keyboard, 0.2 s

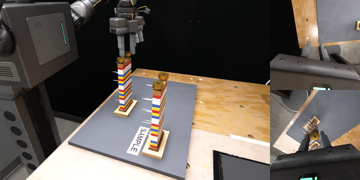R -30 183 637, 0 100 0, 79 0 61, 38. L 23 217 993, 24 95 -18, -62 0 -79, 29. Base. Camera 436, 0 48 88, 100 1 0

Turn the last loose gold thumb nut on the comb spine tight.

R> q19
